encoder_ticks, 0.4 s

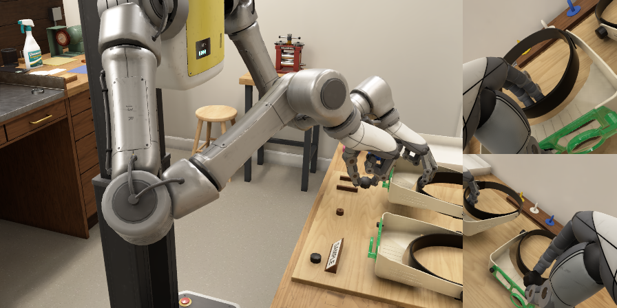R joints 17 41 -24 134 41 -80 39, 531 -183 1065, -5 24 -97, 94 34 4, 7, tips 16 34 134, 17 66 136, 7 49 67, -11 46 60. L joints 19 13 -33 105 -2 -84 40, 610 119 938, 0 0 -100, -100 2 0, 66, tips 12 -9 134, 25 -90 135, 7 -93 135, -11 -47 60. Torso joints 881. Base. Camera 571 -1009 1466, -33 85 -40, 93 36 0
2243,2520,1777,3574,2510,1135,2489,7,16,34,134,17,66,136,7,49,67,-11,46,60,2267,2196,1671,3244,2029,1096,2499,66,12,-9,134,25,-90,135,7,-93,135,-11,-47,60,881,0,0,2048

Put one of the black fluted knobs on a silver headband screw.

2242,2520,1777,3576,2510,1135,2490,0,15,50,129,19,51,131,7,49,67,-11,46,60,2230,2197,1533,3406,1769,1014,2533,52,14,-56,123,23,-65,131,6,-69,130,-11,-47,60,881,0,0,2048
